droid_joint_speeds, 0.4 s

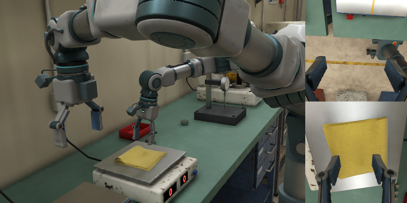R joints 80 18 -91 83 77 -75 -22, 543 -9 177, 13 12 -98, 99 -4 13, 56. L joints -17 117 17 108 114 -80 24, 400 434 371, 0 0 -100, 0 -100 0, 96. Torso joints 510. Base. Camera -74 885 622, 52 -81 -27, -85 -53 -4

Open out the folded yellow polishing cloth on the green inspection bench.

[0.10, -0.14, -0.04, -0.03, 0.22, -0.33, 0.05, 0.42, 0.00, 0.01, 0.00, 0.00, 0.01, -0.01, 0.00, 0.00, -0.003, 0.000, 0.000, 0.000]
